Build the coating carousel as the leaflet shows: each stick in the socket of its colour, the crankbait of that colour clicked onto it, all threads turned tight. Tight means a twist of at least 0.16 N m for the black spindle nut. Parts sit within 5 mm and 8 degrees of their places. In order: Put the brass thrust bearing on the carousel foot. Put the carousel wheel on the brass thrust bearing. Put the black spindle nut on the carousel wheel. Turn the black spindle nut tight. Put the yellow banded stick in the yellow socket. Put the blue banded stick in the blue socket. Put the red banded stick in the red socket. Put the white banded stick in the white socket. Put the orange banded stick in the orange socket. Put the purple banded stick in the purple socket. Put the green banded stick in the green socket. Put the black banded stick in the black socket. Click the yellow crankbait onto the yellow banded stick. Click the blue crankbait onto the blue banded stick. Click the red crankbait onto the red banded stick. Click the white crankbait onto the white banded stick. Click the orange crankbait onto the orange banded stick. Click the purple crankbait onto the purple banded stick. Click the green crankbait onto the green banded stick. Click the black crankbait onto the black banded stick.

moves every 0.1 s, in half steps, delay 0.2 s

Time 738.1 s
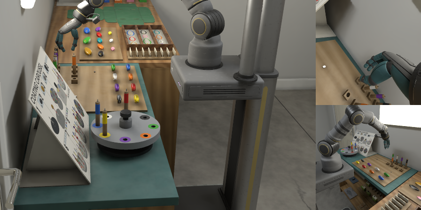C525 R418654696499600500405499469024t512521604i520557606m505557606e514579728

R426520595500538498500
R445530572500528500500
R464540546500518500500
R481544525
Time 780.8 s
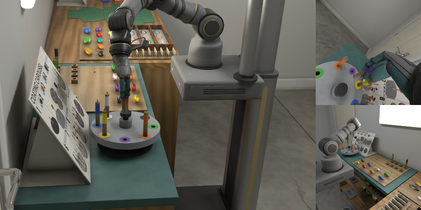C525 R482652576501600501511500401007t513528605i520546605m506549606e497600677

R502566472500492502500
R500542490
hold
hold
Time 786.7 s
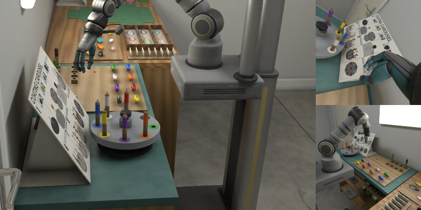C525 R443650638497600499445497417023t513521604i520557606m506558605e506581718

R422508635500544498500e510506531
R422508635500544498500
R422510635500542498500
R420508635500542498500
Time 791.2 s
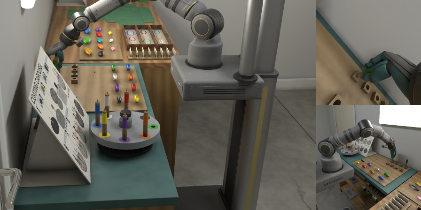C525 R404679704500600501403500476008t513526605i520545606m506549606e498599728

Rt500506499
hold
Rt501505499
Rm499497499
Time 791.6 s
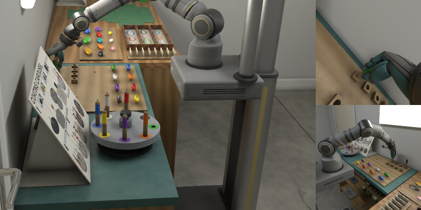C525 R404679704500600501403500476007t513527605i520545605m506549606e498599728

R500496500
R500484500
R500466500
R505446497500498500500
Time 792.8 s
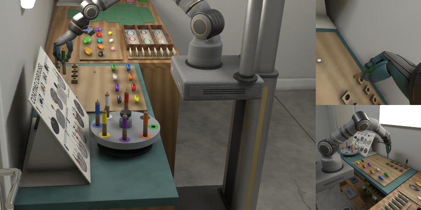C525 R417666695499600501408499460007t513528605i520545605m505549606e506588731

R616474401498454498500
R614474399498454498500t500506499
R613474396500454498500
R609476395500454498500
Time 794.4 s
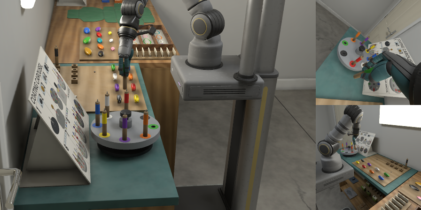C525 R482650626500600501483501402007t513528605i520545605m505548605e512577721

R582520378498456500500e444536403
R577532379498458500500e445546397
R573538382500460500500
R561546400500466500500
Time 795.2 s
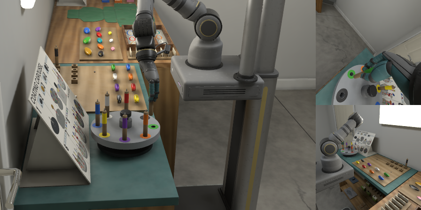C525 R502658594500600501521501402007t513528605i520545605m505548605e499588695

R500520498
hold
R500502502
hold
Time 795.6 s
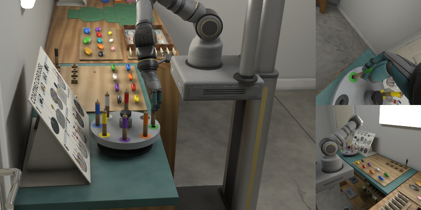C525 R504664592500600500524500403007t513528605i520545605m505548605e497591691

hold
R502502502500500502500
R504504503
R504506503502500502500
R502506502
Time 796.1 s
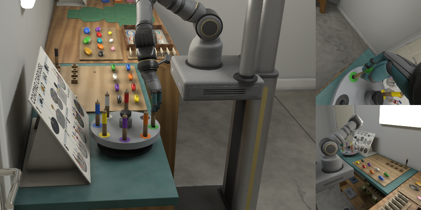C525 R504665592499600500524500403007t513528605i520545605m505548605e498591691

R500506502
R500508502
R500508502
R500508502
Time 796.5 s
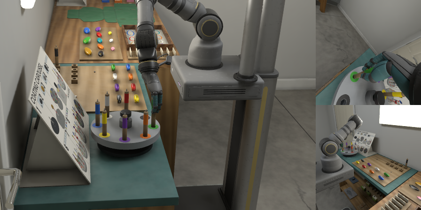C525 R504666592499600501524501403007t513528605i520545605m505548605e498591690

hold
hold
hold
hold
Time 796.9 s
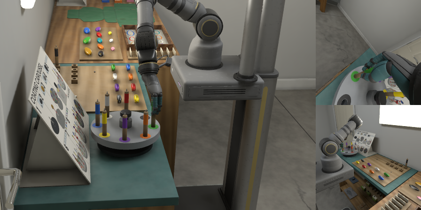C525 R504667592499600501524501403007t513528605i520545605m505548605e498591690

R500508502
R500516502t500505499i500499500m500498499
R500520500t500502500m500499500
R500518500t500499500i500501500m500501500
R500512502t500498500m500501500
Rt500498500i500502500m500502500
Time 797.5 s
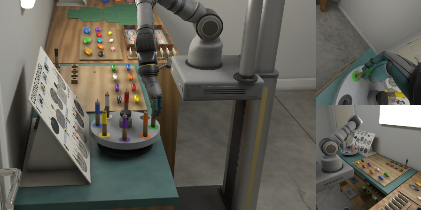C525 R504669592499600501524501403008t513527605i520546606m505549606e497592689

Rt500497500i500503500m500503500
R500496502t500495500i500508500m500505500
R500478502i500510500m500506500
R500456502
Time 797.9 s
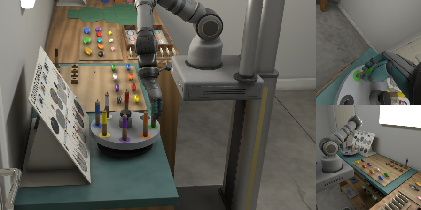C525 R504670592499600501524501403013t513525605i520548606m505552606e497592689

R500422502
R497398504t500500499
R494392507500502500500
R485402515500506500500e516472534
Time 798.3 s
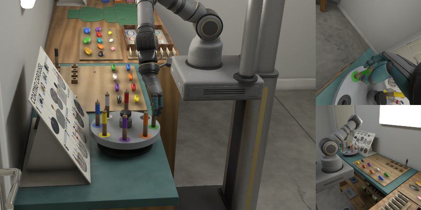C525 R504665592499600501524501403023t513521605i520557606m505557606e498591690

R467430534500514500500m500500499e513474546
R444458556500522500500
R422480582500530500500
R405492599500538500500
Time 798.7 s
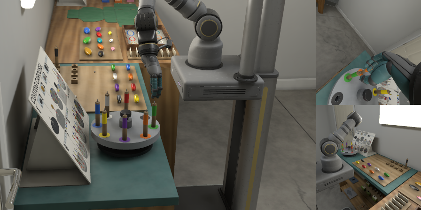C525 R501650595499600501520501402023t513521604i520557606m505557605e501585697

R396496610500542500500
R393500615500544500500
R392502619500544500500
R394504621500544500500
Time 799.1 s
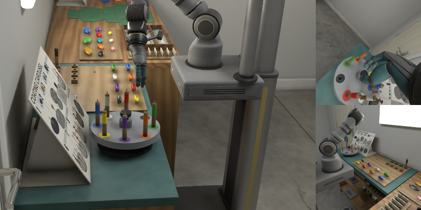C525 R487648609499600500501500400023t513521604i520557606m505557605e505581710

R395506624500544500500e531494569
R395506624500544500500e530496563
R397506624500546500500e529498557
R399506625500546500500
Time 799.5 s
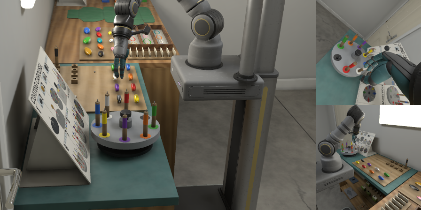C525 R473648625499600500481500402023t513521604i520557606m505557605e509580719

R401508627502546500500
R402508629502544500500
R404508630502544500500
R406506630500544500500
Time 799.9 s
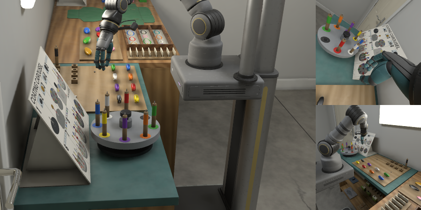C525 R456650646499600500455500411023t513521604i520557606m505557605e514579729

R408506630500546500500
R410506633500546500500
R410508633500546500500
R411508635500546502500e500516520
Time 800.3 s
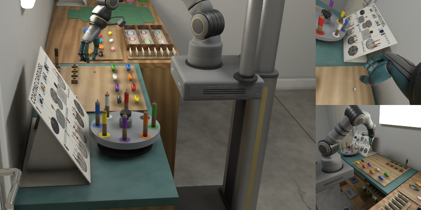C525 R443651663500600501438500422023t513521604i520557606m505557605e516580732

R413508636500544502500
R417508638500544500500
R419508639500544500500
R419508639500546500500
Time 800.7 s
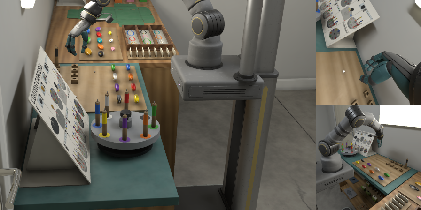C525 R430652683499600500421500439023t513521604i520557606m505557605e516582735

R421508639502546500500
R423506639502546500500
R425506640502544500500
R427506640500544502500
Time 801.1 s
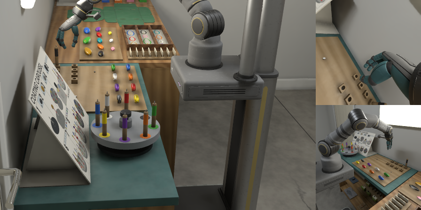C525 R416653707500600500408500462023t513521604i520557606m505557605e512587737

R429508641500544502500e460554506
R434510636500542502500e457560501
R446518616502536500500e460558498
R457528589502528500500
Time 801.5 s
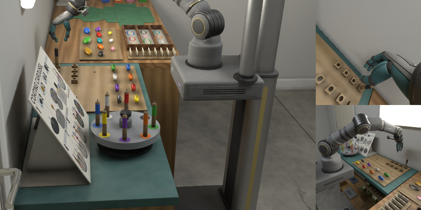C525 R405654728500600500401500484023t513521604i520557606m505557605e506595738

R472538556502518500500
R484544529
R493536513
hold
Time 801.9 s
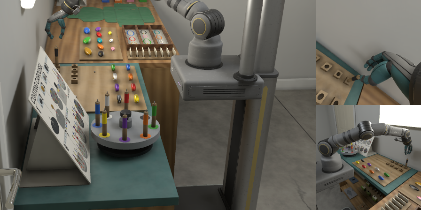C525 R399659742500600500400500498023t513521604i520557606m505557605e502602737

hold
R500502500
hold
hold
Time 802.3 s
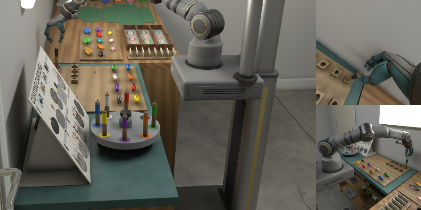C525 R398662743500600500400500499023t513521604i520557606m505557605e501603737

R500506500
R500516500
R500532500500502500500
R500544500
R500562498
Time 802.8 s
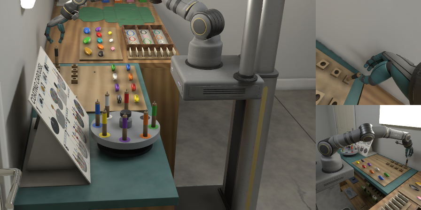C525 R398663743500600500400500499023t513521604i520557606m505557605e501603737

R500574498
R500572500
R500560500
R502538500
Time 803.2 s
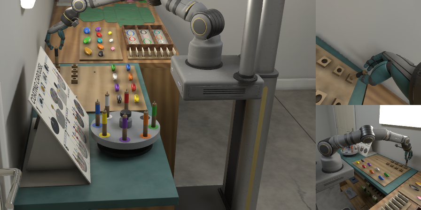C525 R398673743500600500400500500023t513521604i520557606m505557605e500608738

R502522500
hold
R500502500t500502500i500496499m500498500
Rt500504500i500494499m500496500
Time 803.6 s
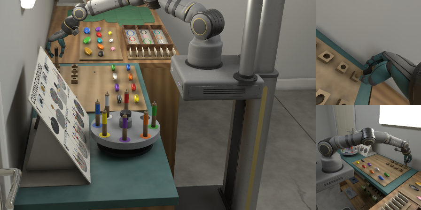C525 R398679743500600500400500500023t513521604i520557606m505557605e499610738

Ri500494500
Rt500504500m500496500
Rt500503500i500496500m500496500
Rt500503500i500495500m500496500
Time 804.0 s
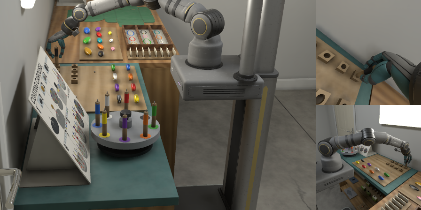C525 R398679743500600500400500500015t513525604i520552605m505553605e499610738

Rt500503500i500495500m500496500
Rt500504500i500495500m500496500
Rt500499500i500495500m500498500
Rt500503499i499498499m500499499
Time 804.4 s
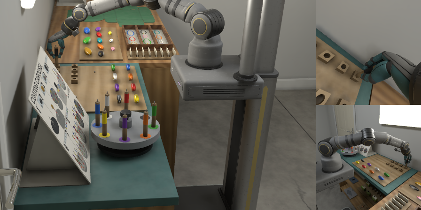C525 R398679743500600500400500500009t513527604i521547606m505549605e499610738

Rt500505499
Rt500508498i499498499m500498499
hold
Rt501505499m500497499
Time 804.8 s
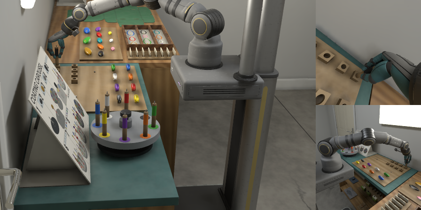C525 R398679743500600500400500500008t513527604i520546605m505549605e499610738

Rm500496499
hold
hold
R500482500
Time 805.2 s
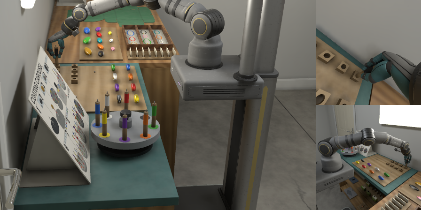C525 R398679743500600500400500500007t513528605i520546606m505549605e499610738

R500464500
R503444495500498500500
R507434483500494500500
R520440459500488500500
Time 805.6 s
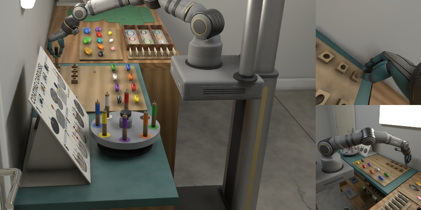C525 R398676743500600500400500500007t513528605i520546606m506548605e500608738

R532454431500482500500e529446506
R548466402498474500500
R559474381498468500500
R567476369500464500500
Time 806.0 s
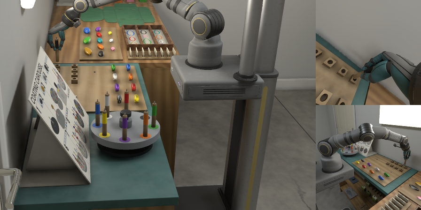C525 R401668736500600500400500494007t513528605i520546606m506548605e504600738

R572478364500462498500
R575480362500462498500
R577480362498460498500
R579480363498460498500
